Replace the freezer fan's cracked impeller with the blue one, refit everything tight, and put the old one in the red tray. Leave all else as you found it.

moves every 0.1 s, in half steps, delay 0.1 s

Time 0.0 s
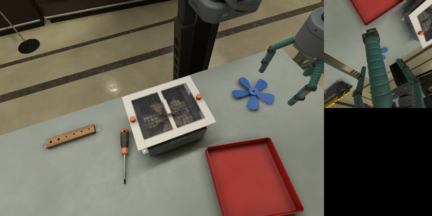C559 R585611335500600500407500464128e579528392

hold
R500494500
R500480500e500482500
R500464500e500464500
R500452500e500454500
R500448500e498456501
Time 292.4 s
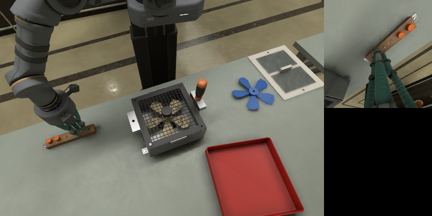C559 R414661325500600500405500468020e448546355

R558426483501542499500
R580432477500560500500
R596440472500570500500
R603444471501576499500
R604450469501580499500
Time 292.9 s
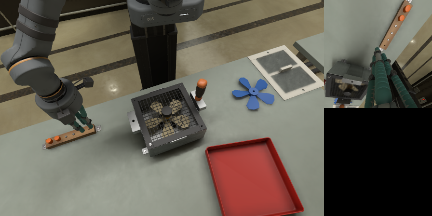C559 R433642319500600499401500517020e467533356

R605458468501582499500e581482500
R608470468501586499500e579494498
R611480468501586499500
R612490466499588499500
R611498465499588499500
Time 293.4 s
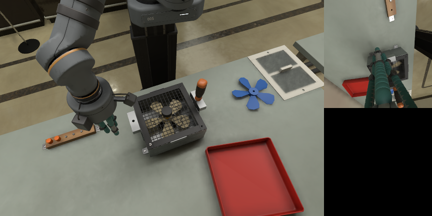C559 R462633310500600500441500581020e488531356

R603510468500580500500
R589522474501568499500
R558526483499546499500
R529524489499526499500
R508512497
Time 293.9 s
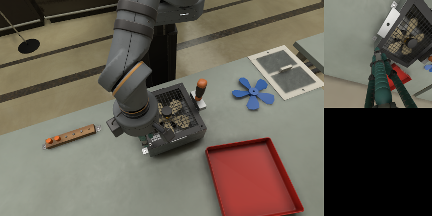C559 R484637303500600500497500600020e499536353

R503504500
hold
R500500500500500500500
R500500500
hold
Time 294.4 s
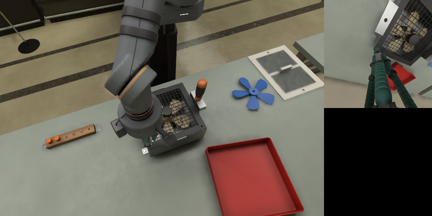C559 R484639303500600500500500600020e500536353

hold
R500506500
R500512500
R500522500
R500528503
R500530503
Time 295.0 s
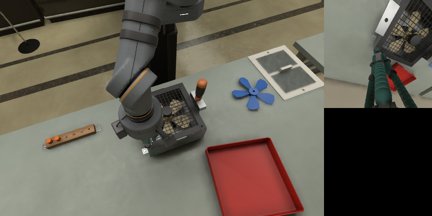C559 R484642303500600500500500600020e499538352

R500528500
R500522500
R500512500
R500506500
hold
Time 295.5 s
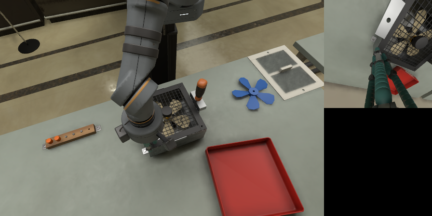C559 R484648303500600500500500600020e499541350

hold
R500500500500500500487
hold
hold
hold
